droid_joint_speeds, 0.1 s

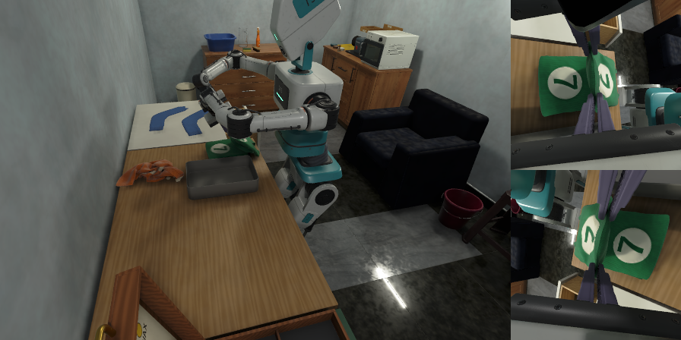R joints 97 48 -100 101 113 -100 -44, 358 -239 930, -42 -1 -91, 90 12 -42, 6. L joints 89 6 -91 84 116 -73 -6, 350 -125 935, -36 -35 -86, -90 -11 42, 7. Torso joints 347. Base. Camera 494 1107 1592, -18 -79 -58, -98 20 2

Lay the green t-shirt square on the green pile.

[-0.17, -0.26, -0.03, -0.49, -0.08, 0.00, -0.24, 0.95, -0.16, -0.12, -0.02, -0.47, -0.02, -0.13, -0.36, 0.96, 0.001, 0.000, 0.000, 0.00]
